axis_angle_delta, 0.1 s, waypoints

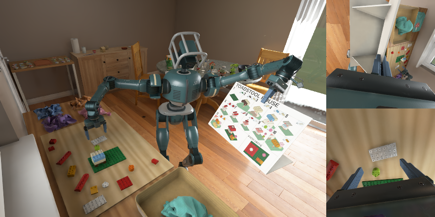R 265 -611 84, 0 0 -100, -56 83 -1, 105. L 541 279 430, 13 -48 -87, 24 -83 50, 3. Base. Camera 1244 -352 828, -85 15 -50, 15 99 3

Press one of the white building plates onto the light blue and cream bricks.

right position: -3.1 -0.3 -2.1; rotation: 0.34 0.59 0.73 0.5
left position: 0.0 -0.1 0.0; rotation: -0.94 -0.35 0.01 0.3; gripper: 0.0
base: 0.0 0.0 0.0
